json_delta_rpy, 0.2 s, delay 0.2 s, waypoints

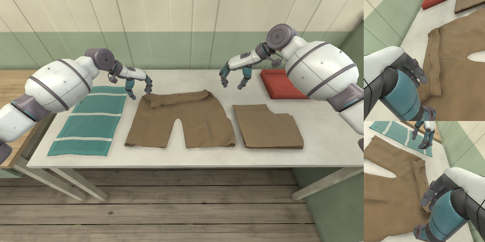R 748 -238 206, 0 0 -100, 35 94 0, 45, tips 21 26 153, 30 91 155, 5 91 154. L 765 207 134, -1 1 -100, -59 81 1, 56, tips 21 -20 153, 30 -96 154, 6 -96 155. Base. Head 0 52. Camera 137 0 715, 61 0 -79, 0 -100 0

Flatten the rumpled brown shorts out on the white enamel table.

{"right": {"position": {"x": 0.0, "y": 0.3, "z": -0.2}, "rotation": {"roll": -0.1, "pitch": -0.1, "yaw": 0.4}, "thumb": {"thumb_x": 0.1, "thumb_y": 0.3, "thumb_z": 0.0}, "index": {"index_x": 0.0, "index_y": 0.1, "index_z": 0.0}, "middle": {"middle_x": 0.0, "middle_y": -0.3, "middle_z": 0.0}}, "left": {"position": {"x": 14.5, "y": -28.0, "z": -36.2}, "rotation": {"roll": -0.1, "pitch": -0.5, "yaw": 12.5}, "grip": 0.48, "thumb": {"thumb_x": 0.2, "thumb_y": -0.2, "thumb_z": 0.0}, "index": {"index_x": -0.1, "index_y": -0.2, "index_z": 0.0}, "middle": {"middle_x": 0.1, "middle_y": -0.1, "middle_z": -0.1}}, "base": {"forward": 0.0, "left": 0.2, "turn_left": 0.0}, "head": {"pan": 0.0, "tilt": -0.1}}
